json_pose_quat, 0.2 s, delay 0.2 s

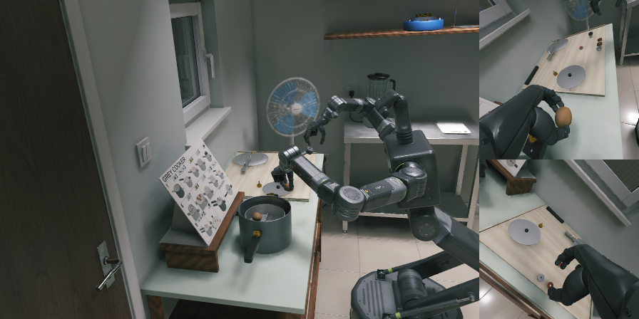R 462 -256 202, 0 0 -100, 99 13 0, 46, tips 15 16 124, 24 77 125, 6 77 125, -10 40 66, -21 39 60. L 557 152 148, -13 -11 -98, -62 78 0, 35, tips 15 -21 124, 24 -72 125, 6 -69 125, -10 -43 56, -22 -41 51. Base. Camera 348 1667 911, 25 -89 -38, -97 -24 -7
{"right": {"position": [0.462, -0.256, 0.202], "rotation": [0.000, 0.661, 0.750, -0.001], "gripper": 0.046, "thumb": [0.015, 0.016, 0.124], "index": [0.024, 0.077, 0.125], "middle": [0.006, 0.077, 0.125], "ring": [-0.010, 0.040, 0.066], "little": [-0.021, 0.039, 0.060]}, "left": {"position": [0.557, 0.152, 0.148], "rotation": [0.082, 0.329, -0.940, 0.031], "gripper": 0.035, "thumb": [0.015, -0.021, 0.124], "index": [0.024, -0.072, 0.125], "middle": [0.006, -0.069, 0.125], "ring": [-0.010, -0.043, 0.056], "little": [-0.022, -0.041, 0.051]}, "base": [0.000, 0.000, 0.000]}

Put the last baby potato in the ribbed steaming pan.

{"right": {"thumb": [0.015, 0.017, 0.124], "index": [0.024, 0.078, 0.125]}, "left": {"position": [0.573, 0.248, 0.183], "rotation": [0.082, 0.325, -0.942, 0.027], "gripper": 0.020, "thumb": [0.016, -0.031, 0.122], "index": [0.023, -0.065, 0.124], "middle": [0.006, -0.066, 0.124], "ring": [-0.011, -0.042, 0.056], "little": [-0.021, -0.041, 0.051]}}
